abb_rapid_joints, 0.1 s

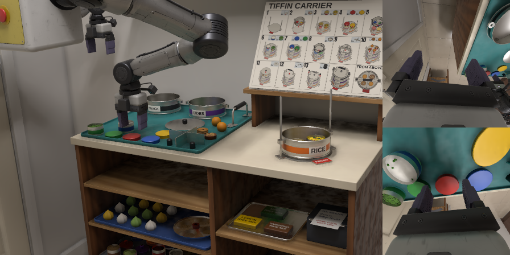R joints 63 26 -112 115 52 -72 93, 319 -71 52, 0 0 -100, 11 -99 0, 64. L joints 53 43 -50 92 64 -103 37, 559 300 238, 0 0 -100, 0 -100 0, 94. Torso joints 491. Base. Camera -860 -1215 532, 76 58 -29, 60 -80 -5
T_ROB_R: MoveAbsJ [63.3,26.4,-112.3,115.1,51.8,-72.4,93.4], vmax, fine, tool0;
T_ROB_R: g_MoveTo 64.3;
T_ROB_L: MoveAbsJ [53.4,42.5,-49.7,92.0,63.7,-103.1,37.0], vmax, fine, tool0;
T_ROB_L: g_MoveTo 94.0;
Set_torso [490.9];
Set_base [0.0,0.0,0.0];

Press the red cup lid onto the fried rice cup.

T_ROB_R: MoveAbsJ [61.1,25.9,-113.0,112.0,50.0,-70.6,92.5], vmax, fine, tool0;
Set_base [-0.1,0.0,0.0];
